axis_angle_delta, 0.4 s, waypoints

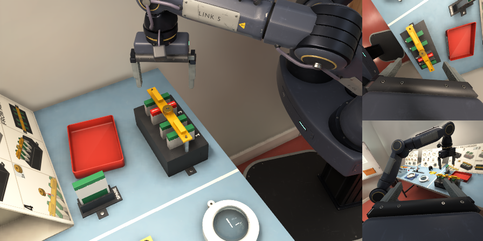R 223 -141 1185, 55 82 -15, 81 -57 -13, 110. L 568 42 1067, 0 0 -100, 96 -29 0, 110. Camera 653 658 1603, -13 -67 -73, -97 22 -3

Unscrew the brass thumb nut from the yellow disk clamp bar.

right position: 0.0 0.0 0.0; rotation: -0.33 -0.94 0.04 0.1
left position: -0.1 0.0 -2.5; gripper: 7.0
